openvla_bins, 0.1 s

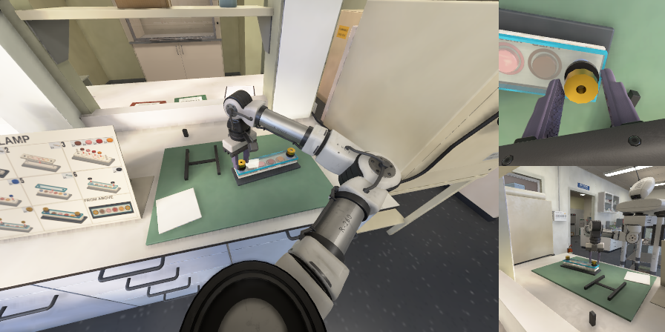R -31 -13 621, 0 70 71, -73 49 -48, 39. Base. Head 3 46. Camera 518, 0 -70 -71

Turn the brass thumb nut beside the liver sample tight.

128 128 128 128 128 128 65 128 128 128 128 128
